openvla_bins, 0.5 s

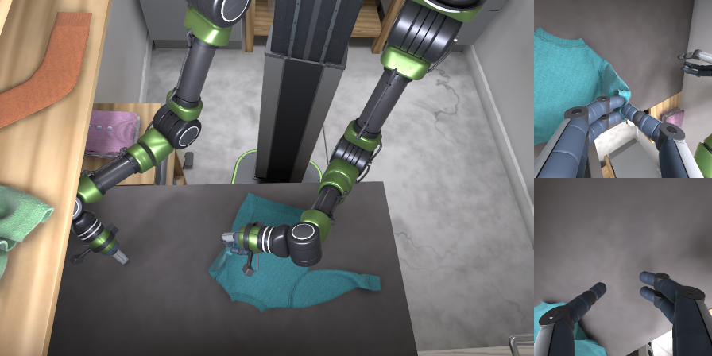R -422 214 1025, 2 49 87, -76 -56 33, 45, tips 0 -32 146, 12 31 147, -12 30 146. L -91 174 944, -51 26 82, -83 -41 -39, 0, tips 0 6 143, 12 -7 145, -12 -7 145. Base. Camera 1186, 7 -42 -91

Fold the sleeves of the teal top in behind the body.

128 128 128 128 128 128 92 128 128 128 128 128 128 128 128 128 160 140 148 126 135 117 1 128 128 128 128 128 128 128 128 128 128 128 128
